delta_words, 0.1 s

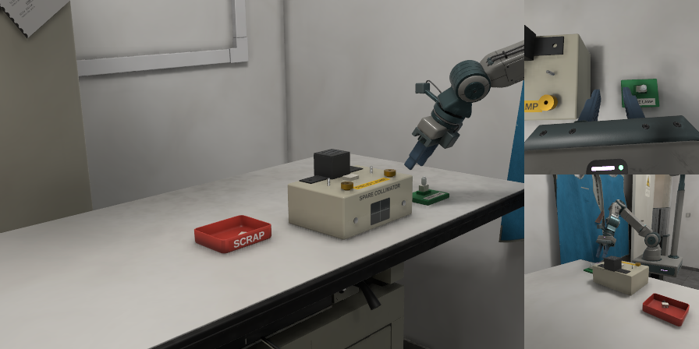R 339 324 1379, -39 84 39, 71 0 70, 36. Camera 431, -1 24 97, 100 4 0

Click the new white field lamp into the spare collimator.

R right 34 down 23 away 27 cw 2
